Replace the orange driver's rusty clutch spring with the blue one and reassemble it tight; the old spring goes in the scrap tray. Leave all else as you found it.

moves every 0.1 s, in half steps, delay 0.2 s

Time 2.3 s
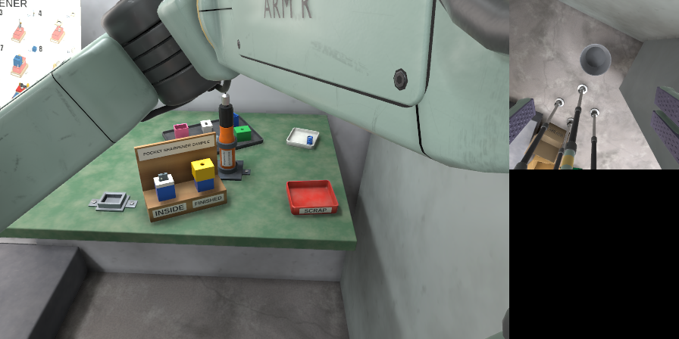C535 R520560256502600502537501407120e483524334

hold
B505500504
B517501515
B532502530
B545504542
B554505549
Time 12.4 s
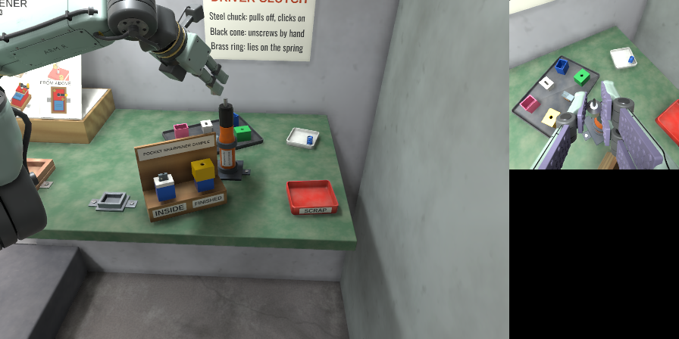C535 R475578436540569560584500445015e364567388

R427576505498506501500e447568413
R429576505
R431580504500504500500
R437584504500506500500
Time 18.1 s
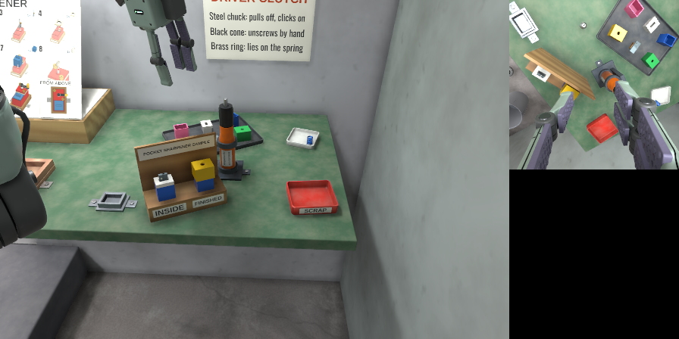C535 R466566424511599513541483590047e376529390

R544526528489466504500e558504541
R546528528489464504500e560522546
R544530528489464504500
R544532527491468505500
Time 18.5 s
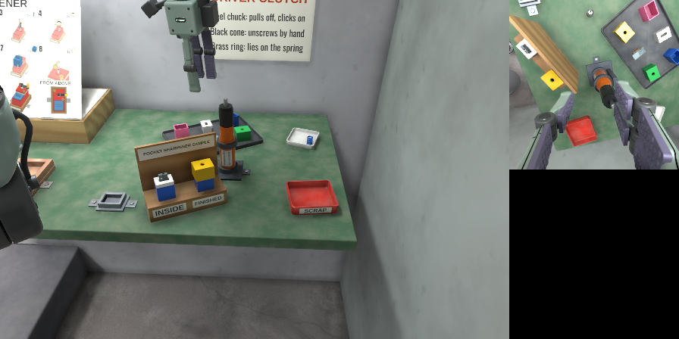C535 R475571429505600507520492598047e386528396

R541536523493478505500
R533540520493492505500
R517544511496512501500
R505546502500530500500
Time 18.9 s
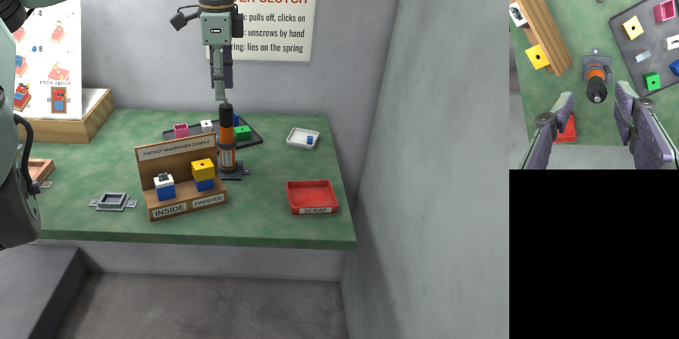C535 R485580436500600500500500600047e401532405

R498546501502536499500e491526505
R499542498502534499500e491522503
R500532500500524500500e495518504
R500524500500516500500
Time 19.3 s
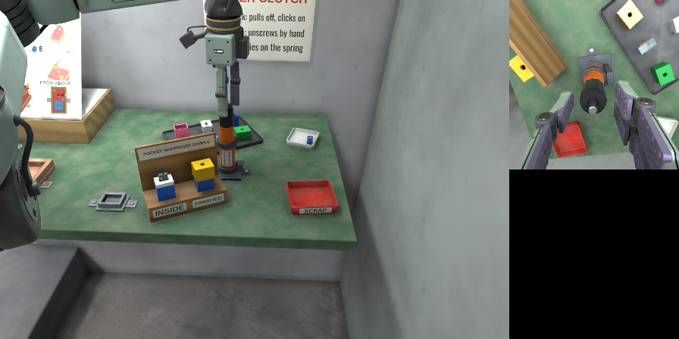C535 R485588436500600500520500598047e401537406

R500520500
R500516500500518500500e497500499
R500508500500556500500e497498499
R500500500499588498500e499510503
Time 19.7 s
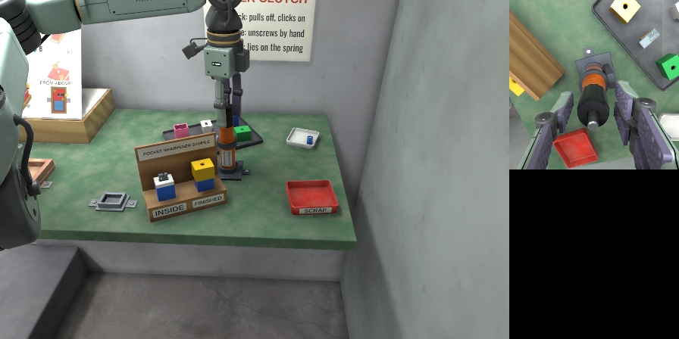C535 R485594436500600500531500595047e400540407

R500500500499602498500
R500500500500604500500e502520506
R500500500500604500500
R502500499502604499500e501516504
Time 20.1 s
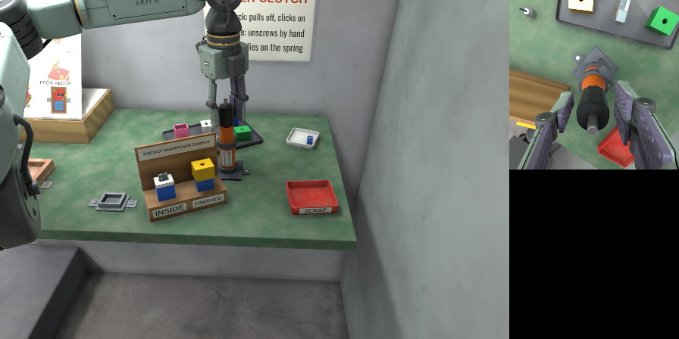C535 R485594436500600499588500548046e400544408

R500502500500604500500
R500500500500606500500e503512503
R500500500500606500500
R499500498500604500500e503512503
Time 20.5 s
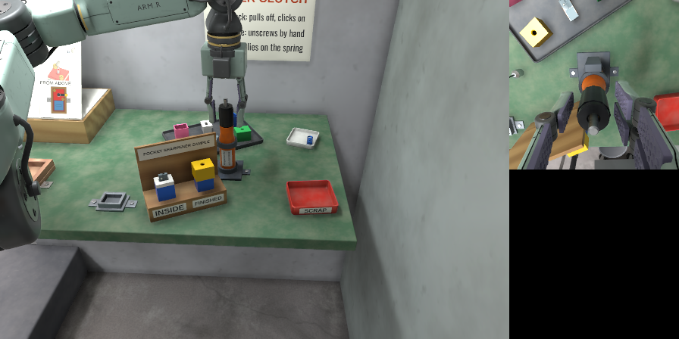C535 R485594436500600500598500482046e400547409

R500500500500606500500
R502500499500590500500
R502500499500550500500
R500500500
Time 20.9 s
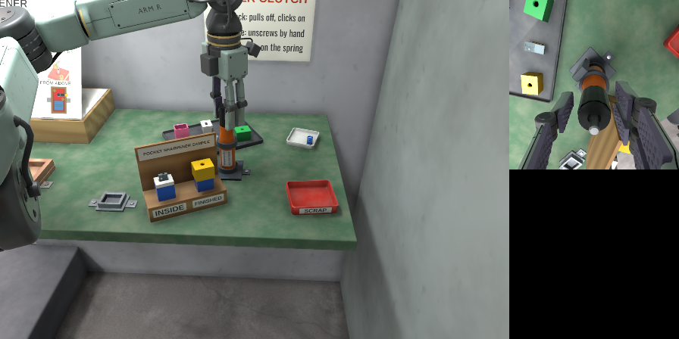C535 R486594436500600500553500415046e401551410

hold
R500500500500500500472
R500500500
hold
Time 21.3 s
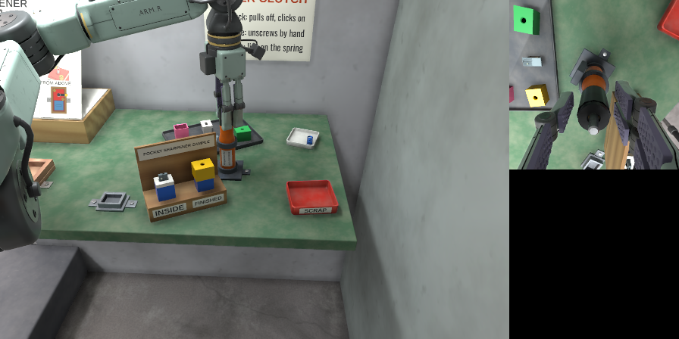C535 R486594436500600500546500411046e401551410

hold
hold
hold
hold
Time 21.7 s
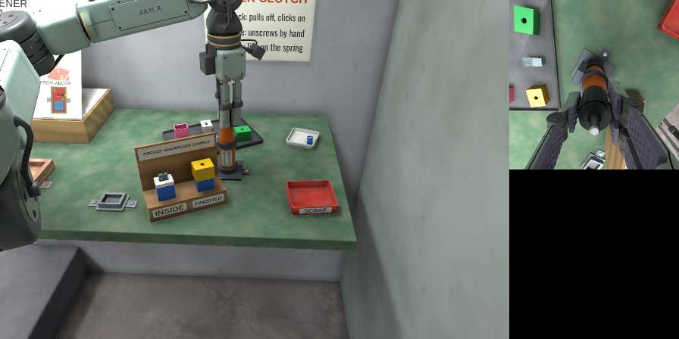C535 R485594436500600500546500411029e401551410

hold
hold
hold
R499500498500484500500e497494499
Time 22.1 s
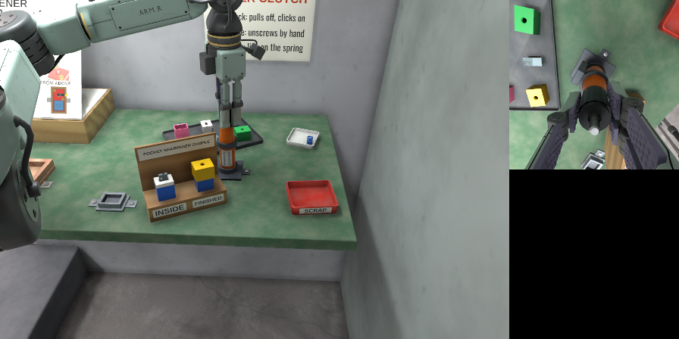C535 R485594436499600500547500412029e401551410

R499500498500466500500
R500500500500446500500e497488497
R500500500500428500500
R500500500500408500500e497488497
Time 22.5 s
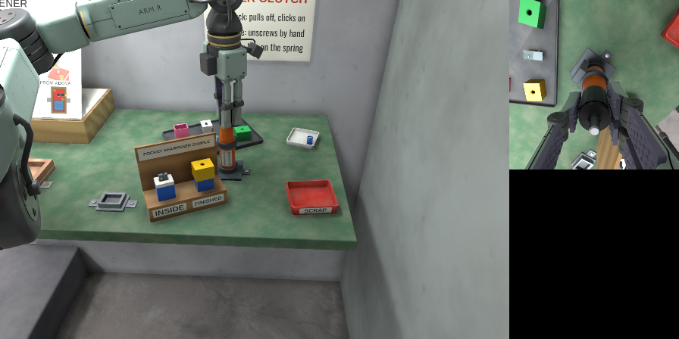C535 R485594436499600500559500419029e401551410

R500500500500394500500
R502500499500388500500e499480496
R502500499500390500500
R500500500500392500500e498478494
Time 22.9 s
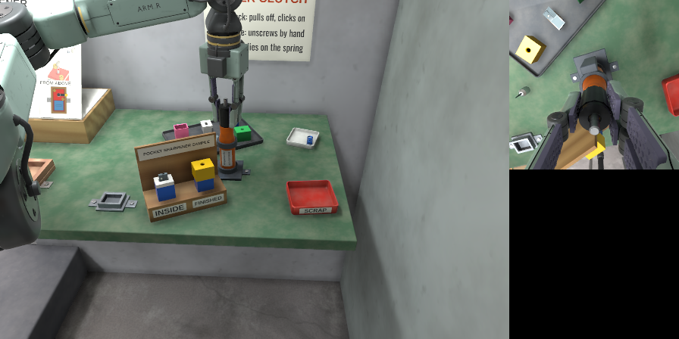C535 R485594436500600500599500488029e400547409

R500500500500392500500
R500500500500390500500e498480494
R501500502500388500500
R501500502500390500500e500476494
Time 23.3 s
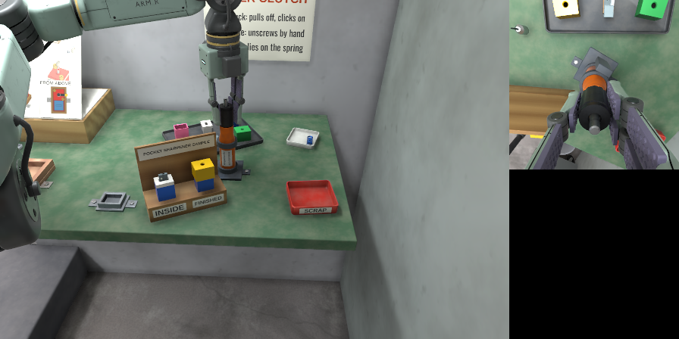C535 R485594436500600500577500564029e400543408

R501500502500390500500
R501500502501388502500e504470492
R501500502500388500500
R501500502500388500500e503470490
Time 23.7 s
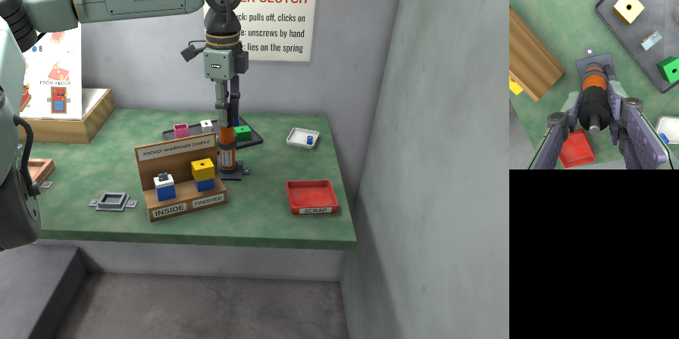C535 R485594436500600500506500600029e399538406

R501500502498390501500e503486497
R501500502498390501500e501502502
R501500502498388501500
R498500501500390500500e501506502
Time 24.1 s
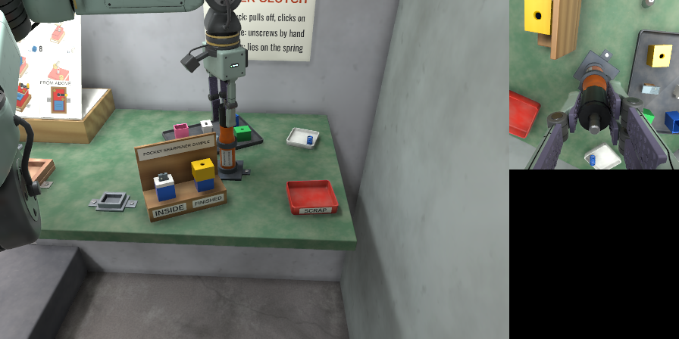C535 R485594435500600500430500572029e400534405

R498500501500390500500
R498500501498390501500
R498500501500388500500e501504502
R498500501500388500500
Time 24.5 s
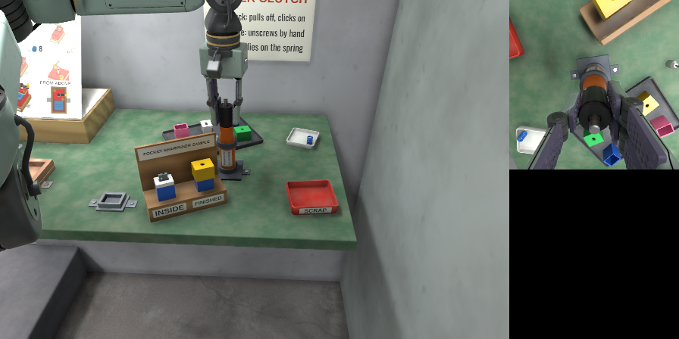C535 R485594436500600500400500498029e400534405

R498500501498388501500
R498500501500388500500e501506502
R500500500500388500500
R500500500500390500500
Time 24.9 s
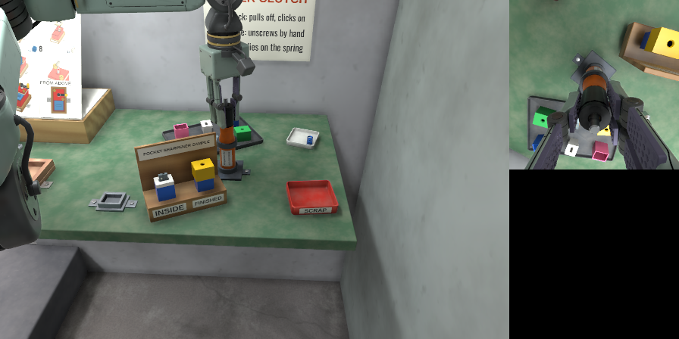C535 R486594436500600501427500432029e400533405

R499500498500398500500e501474491
R499500498500434500500
R499500498500478500500
hold
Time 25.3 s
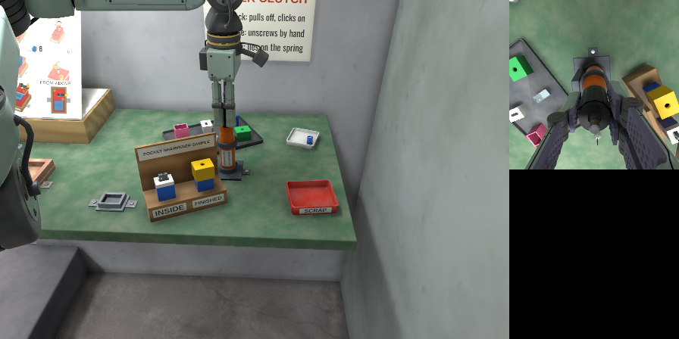C535 R486594436500600501497501400029e401531404

hold
R499500498500500500510
hold
hold
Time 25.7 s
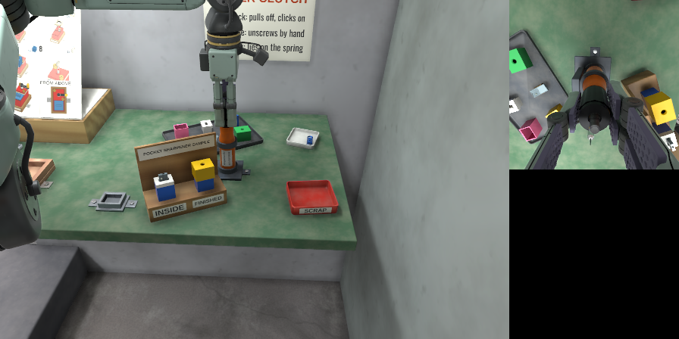C535 R486594436500600500499500400030e401531404

hold
R500500500500526500500
R500500500500570500500e498516505
R500500500500600500500
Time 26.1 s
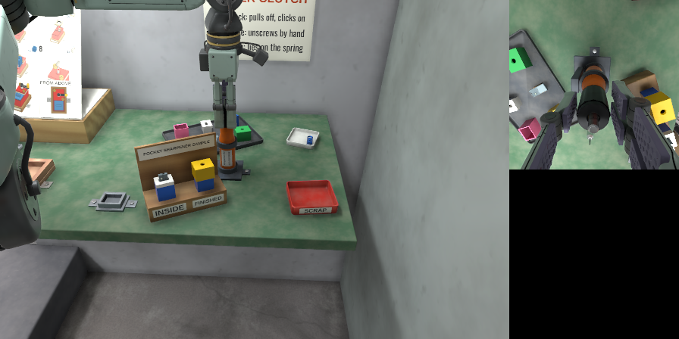C535 R485594436500600501496501400039e400531404

R500500500500610500500
R500500500500610500500e499526509
R500500500500612500500
R500500500500610500500e500522506
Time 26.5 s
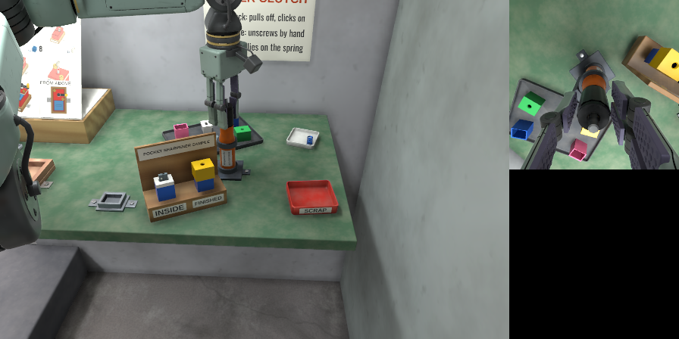C535 R485594436500600500431501428039e400536406

R500502500500610500500
R500500500500610500500e500524506
R500500500500608500500
R498500501500610500500e499520504
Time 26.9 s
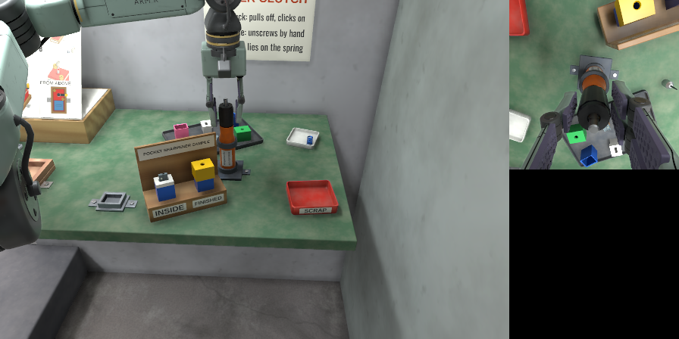C535 R485594436501600500401501512039e399543408

R498500501500610500500
R500500500500610500500e501518504
R502500499500612500500
R501500502500612500500e503512503
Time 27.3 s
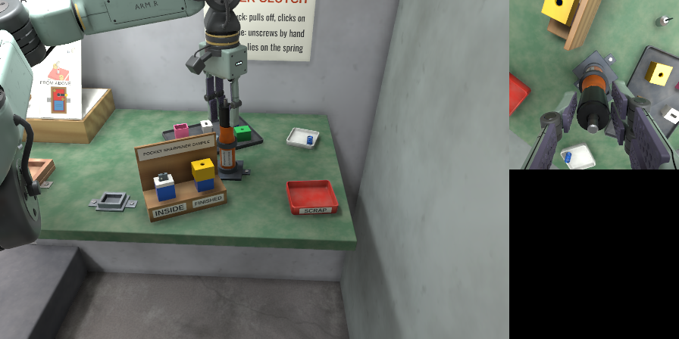C535 R485594436501600500441501581039e400547409

R501500502500610500500
R500500500500610500500e501510502
R500502500500612500500e497488497
R500500500502610499500e499480496
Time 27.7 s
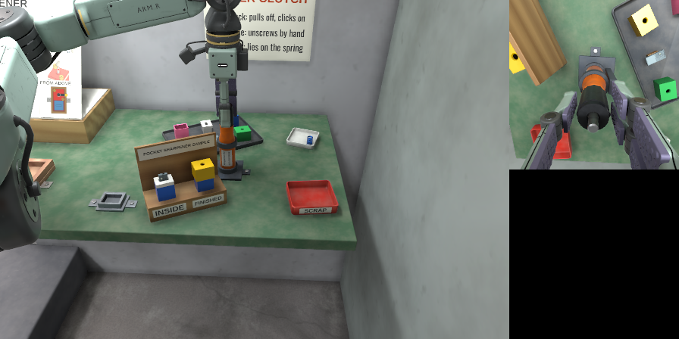C535 R485594436500600499520501598039e401550409

R500498500502610499500
R500500500500612500500e503512503
R502502499500612500500e503512503
R502500499500610500500e499488498
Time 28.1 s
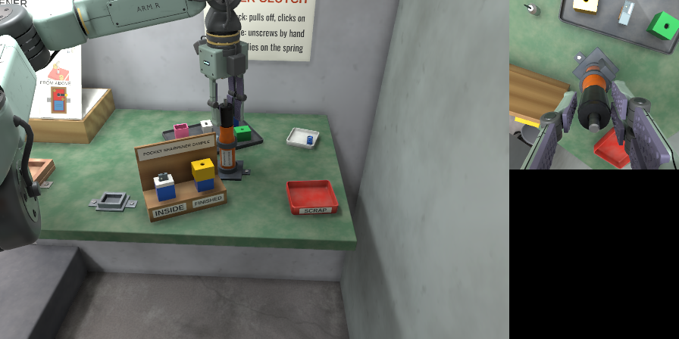C535 R485594436500600500586500551039e400550409

R500500500500612500500e501482497
R500498500500612500500
R500500500500610500500e503512503
R500500500500612500500
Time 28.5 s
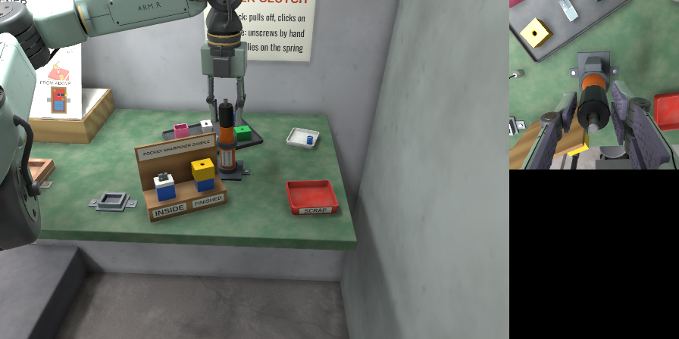C535 R485594436500600500598500482039e401548409

R500500500500610500500e503516503
R502502499500586500500
R500500500500542500500
hold
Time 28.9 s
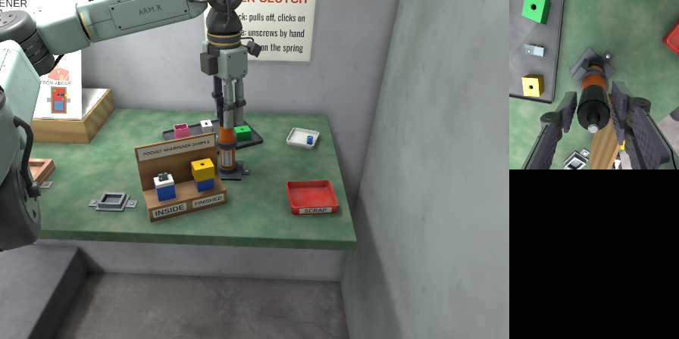C535 R486594436500600500550500414039e401552410

hold
R500500500500500500479
hold
hold
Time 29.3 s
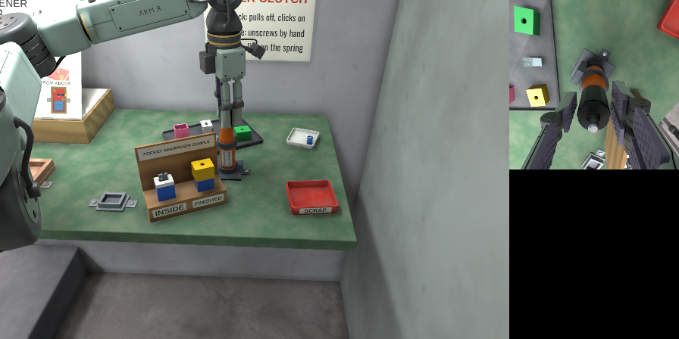C535 R485594436500600500546500411039e401552410

hold
hold
hold
hold
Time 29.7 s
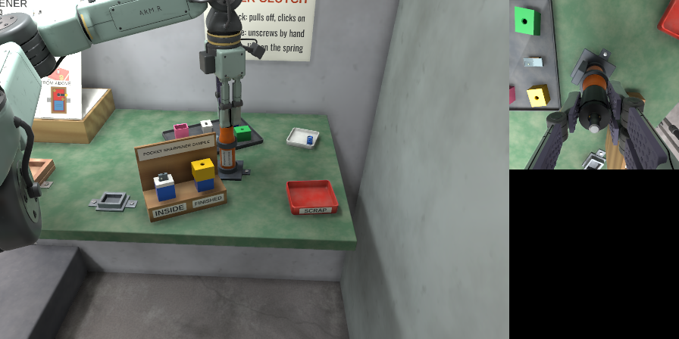C535 R485594436500600500546501411029e401552410

hold
R501500497500476500500e497494499
R502500499500430500500
R502500499499398498500e497484497
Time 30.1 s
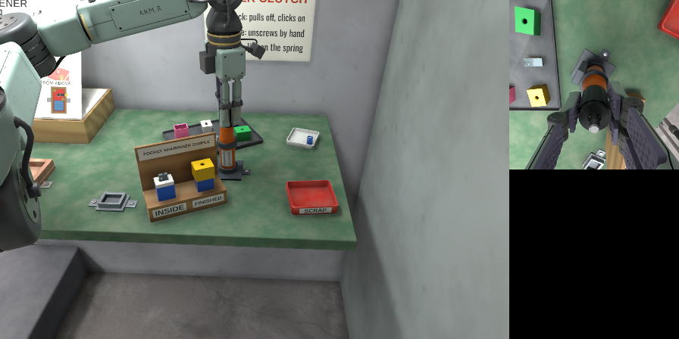C535 R485594436499600501548501412029e401552410

R502500499500388500500
R502500499500390500500e499482496
R502500499500390500500
R502500499500388500500e496482495
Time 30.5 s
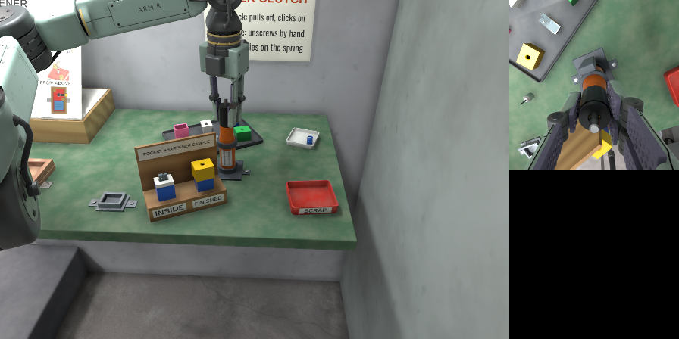C535 R485594436499600500597501477029e401549409

R502500499500390500500
R500500500500388500500e498476494
R502498499500386500500
R502498499500386500500e498478494
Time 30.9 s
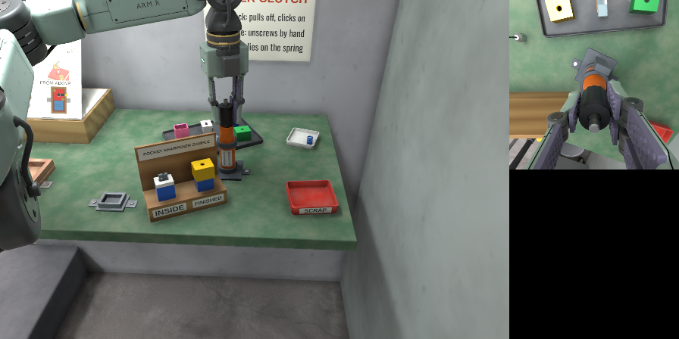C535 R485594436500600500583500555029e400545408

R500498500500390500500
R500498500500388500500e500474494
R500498500500388500500
R500498500500388500500e501470491
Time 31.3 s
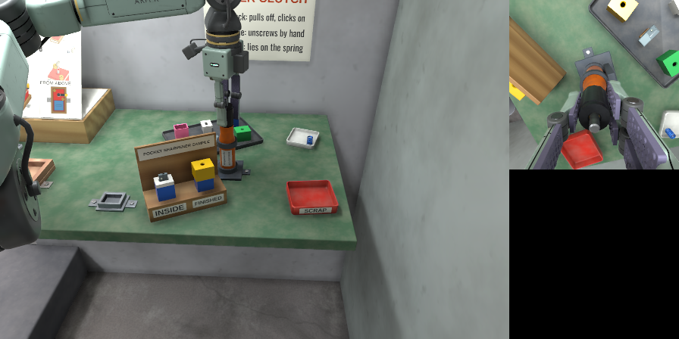C535 R485594436500600500514500599029e400540407

R500498500500386500500
R500498500500388500500e503468490
R500498500500390500500e504492499
R500498500500388500500
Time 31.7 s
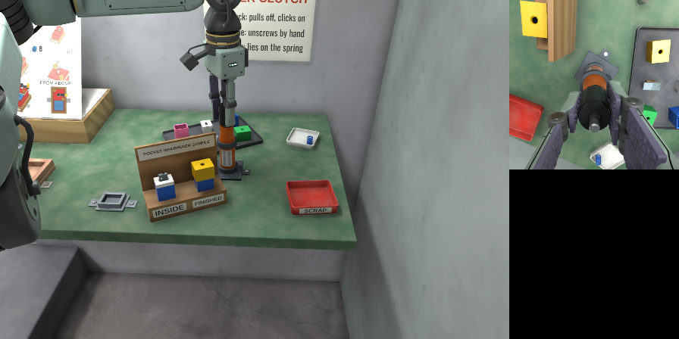C535 R485594436500600500436500577029e400534405

R500498500498386501500
R500498500500386500500e501504502
R500496500500388500500
R500496500498388501500e500500500
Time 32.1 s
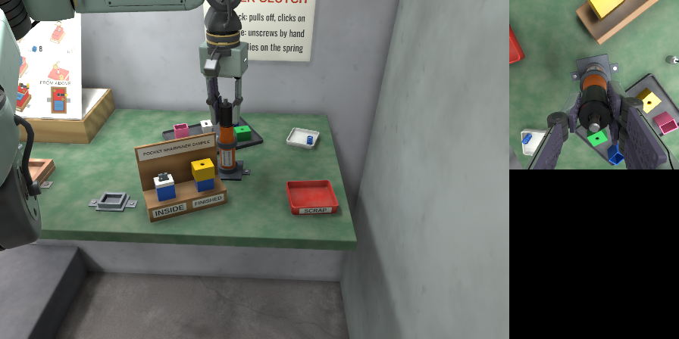C535 R485594436500600501400500504029e400534405

R500496500500388500500e501504502
R499496498500388500500
R499496498498388501500
R499496498498390501500e505468490
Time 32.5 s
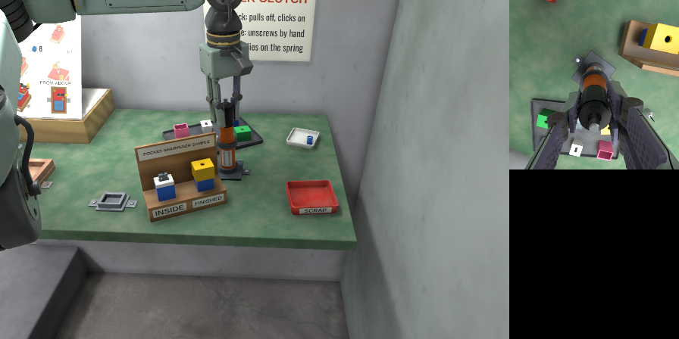C535 R486594436500600501431501428029e400534405

R499496498500388500500
R499496498500412500500
R499496498498458501500
R499496498498490501500
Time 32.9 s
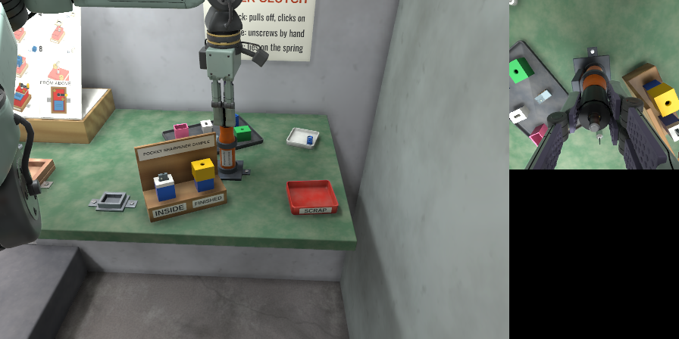C535 R485594436500600501500501400029e401529403

hold
hold
R499498498
R500498500500500500510
hold
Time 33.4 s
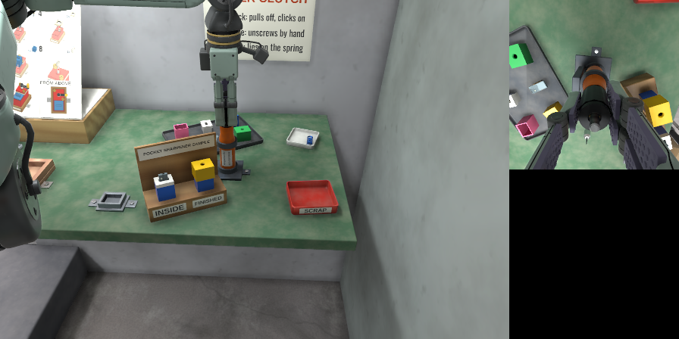C535 R485594436500600501504501400029e401528403

hold
hold
R500502500498508501500
R500502500498546501500e499510503
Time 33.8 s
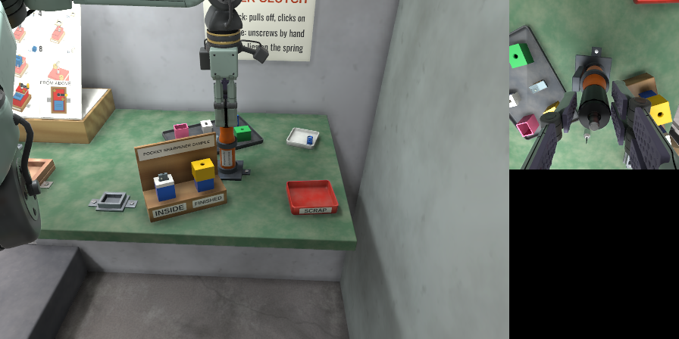C535 R486593436500600501504501400039e401528403

R500500500500588500500
R500500500500610500500e493528509
R499500498500612500500
R500502500500612500500e495528508
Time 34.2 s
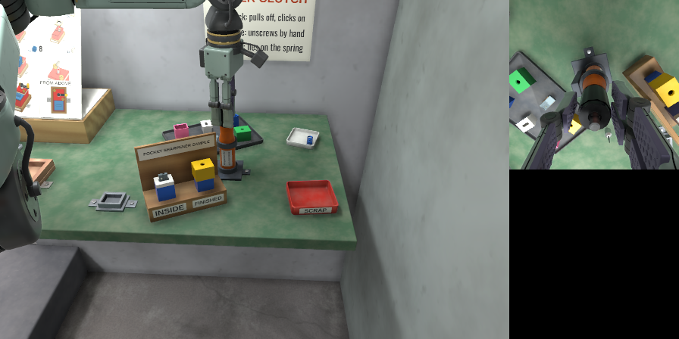C535 R486593436500600500462500408039e401531404

R500502500500612500500
R500500500500610500500e498526507
R499500498500610500500
R500500500500610500500e500522506
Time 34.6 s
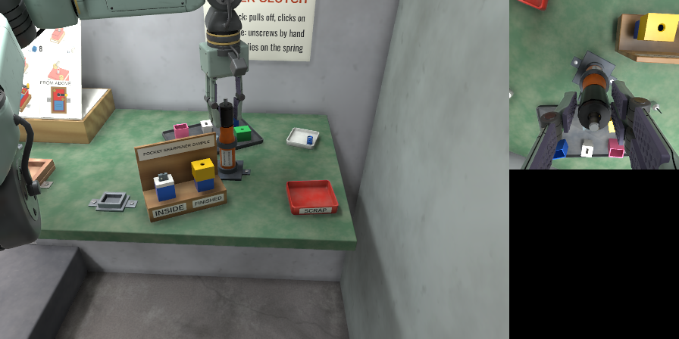C535 R485594436500600500403500477039e400539407

R500500500500612500500
R500500500500614500500e502520506
R500500500500612500500
R499500503500612500500e501516504
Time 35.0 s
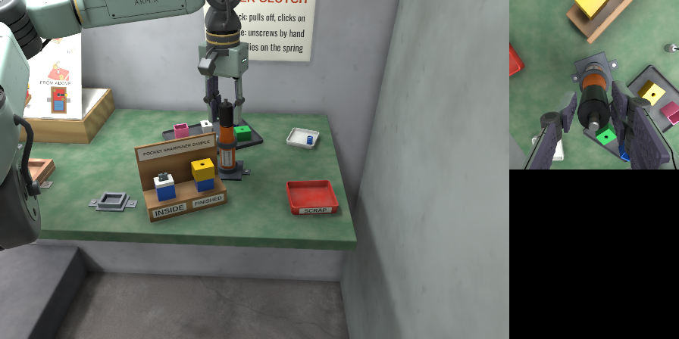C535 R485593436500600500417500556039e400544408

R498500501500610500500
R500500500500612500500e504518505
R502502499500610500500
R501500502500612500500e506514504
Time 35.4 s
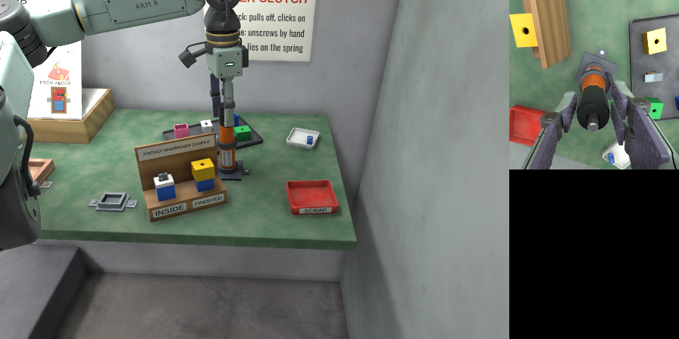C535 R485593436500600500486500599039e400548409

R500500500500612500500e503502501
R500500500500610500500e499482496
R502500499500612500500e499490498
R500500500500612500500e503502501
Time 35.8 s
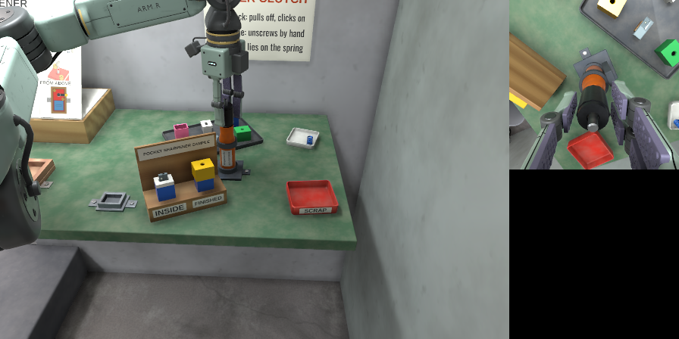C535 R485594436500600499564500577039e400549409

R500500500500614500500
R502500499502610499500e497498499
R502500499500610500500e499480496
R500500500500610500500
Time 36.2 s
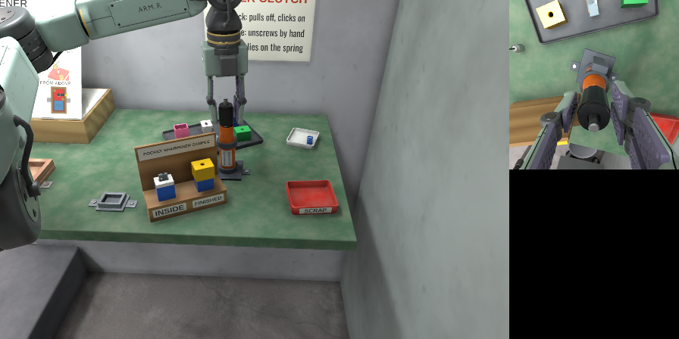C535 R485593436500600500599500514039e401550409

R500500500499612498500e501512502
R500502500500612500500
R499500498500602500500e501512502
R501500497500566500500
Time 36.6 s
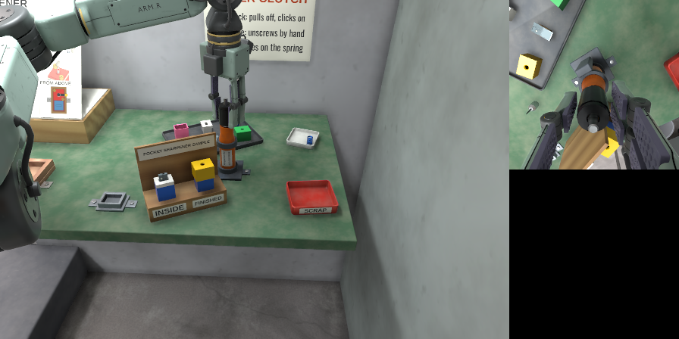C535 R485594436500600500570500429039e401550409

hold
R501500502500504500500
R501500502500500500479
R500500500
